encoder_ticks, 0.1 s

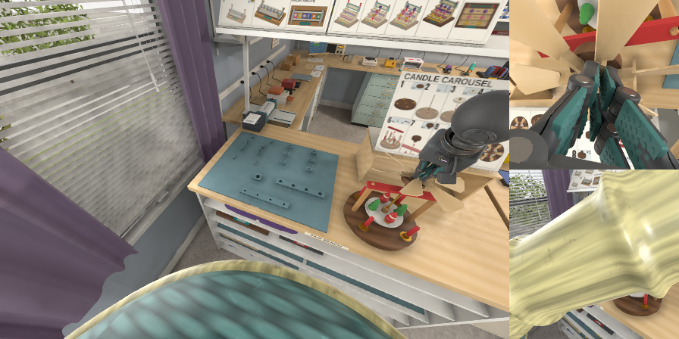R joints 142 56 50 132 -94 -79 -87, 620 -278 301, 42 -20 -88, 41 91 -1, 4. Torso joints 671. Camera 125 30 660, 64 26 -72, 38 -93 0
3667,2686,2618,3549,975,1152,1059,4,671

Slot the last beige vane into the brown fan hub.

3663,2687,2614,3551,968,1156,1063,0,671
